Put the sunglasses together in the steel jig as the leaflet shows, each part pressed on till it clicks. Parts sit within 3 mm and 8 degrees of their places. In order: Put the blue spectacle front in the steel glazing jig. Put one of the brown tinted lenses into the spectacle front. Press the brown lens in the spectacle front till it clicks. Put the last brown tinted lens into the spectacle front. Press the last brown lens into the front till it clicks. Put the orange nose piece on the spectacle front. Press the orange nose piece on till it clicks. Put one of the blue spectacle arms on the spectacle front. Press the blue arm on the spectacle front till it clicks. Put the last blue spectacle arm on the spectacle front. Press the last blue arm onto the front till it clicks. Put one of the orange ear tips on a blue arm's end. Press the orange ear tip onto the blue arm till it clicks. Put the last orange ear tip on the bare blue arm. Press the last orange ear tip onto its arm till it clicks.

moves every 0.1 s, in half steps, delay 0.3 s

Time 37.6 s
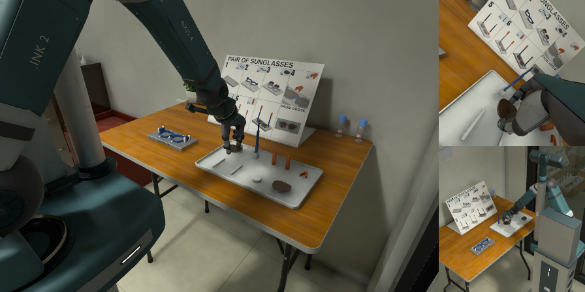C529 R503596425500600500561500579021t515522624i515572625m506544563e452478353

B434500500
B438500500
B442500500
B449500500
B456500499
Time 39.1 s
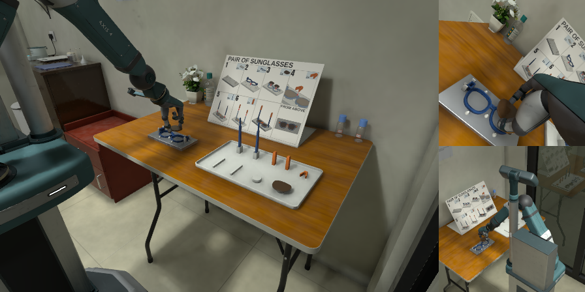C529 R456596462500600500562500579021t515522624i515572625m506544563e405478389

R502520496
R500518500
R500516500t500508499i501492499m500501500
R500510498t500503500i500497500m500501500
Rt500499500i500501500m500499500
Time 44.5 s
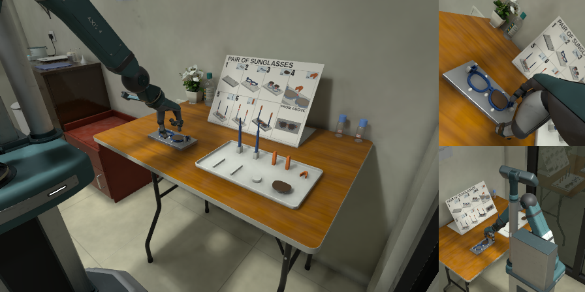C529 R456595450503600498561500579033t515514624i515580626m506544574e404475382

B548500500
B554500500
B560500501
B565500501
B568500500
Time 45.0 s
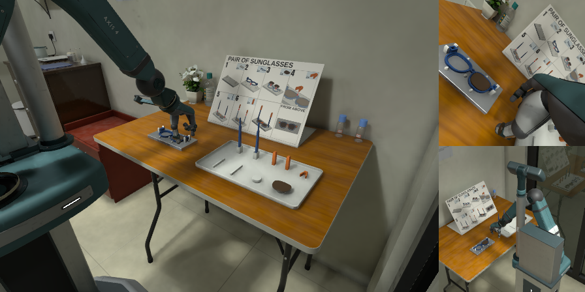C529 R474595436503600498561500579033t515514624i515580626m506544574e423475367

B569500500
B568500501
B567500501
B565500500
B562500500
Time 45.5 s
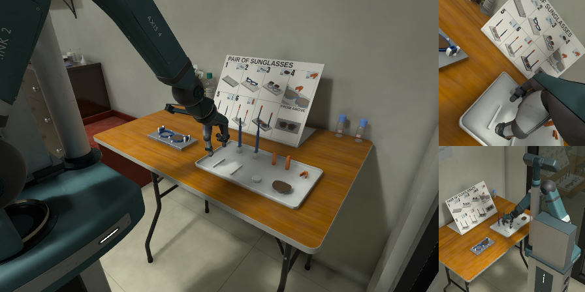C529 R499595417503600498561500579033t515514624i515580626m506544574e446475349

B556500500
B549500500
B542500500
B534500501
B525500501
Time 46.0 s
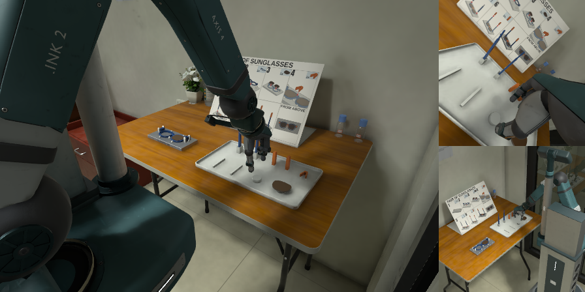C529 R526595396503600498561500579033t515514624i515580626m506544574e473475329

B515500500
B506500500
hold
hold
R498514498500500500500
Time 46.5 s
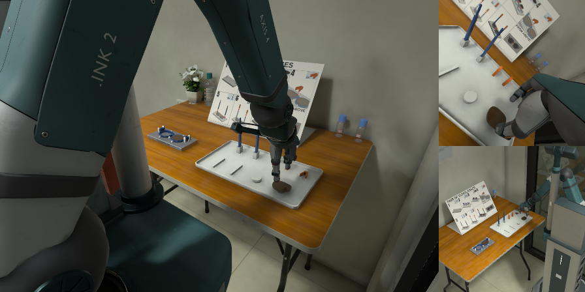C529 R539595386503600498561500580033t515514624i515580626m506544574e486475318

R498530498
R498538500
R498538500
R498530500
R500522500
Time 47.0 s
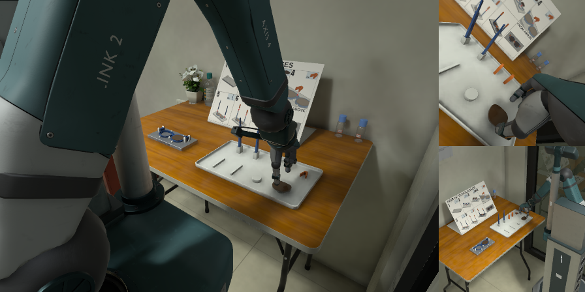C529 R539598386503600498561500580033t515514624i515580626m506544574e488476320

R500512500
hold
hold
Rt500505500i500495500
hold
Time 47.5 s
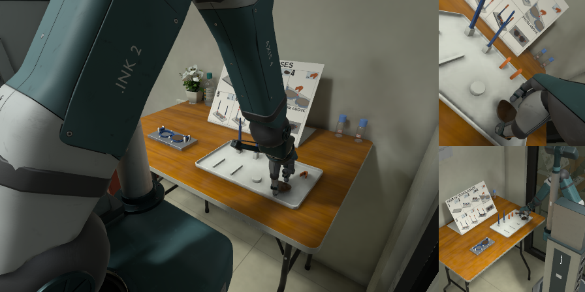C529 R539605386503600498560500580033t515514624i515580626m506544574e491479324

Ri500495500
Rt500504500i500494500
Rt500504500i500494500
Rt500504500i500494500
Rt500501500i500498500
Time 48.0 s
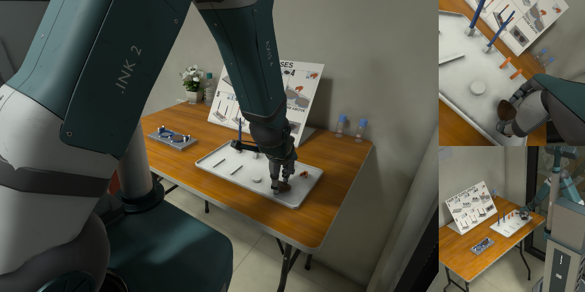C529 R539605386503600498560500580027t515518625i515575626m506544574e491479324

Rt501504499i501494499
Rt501509498i501491498m500500497
Rt501511498i501489497
Rm500500497
Rt501511498i501489497m500500497
Ri501489498m500500497
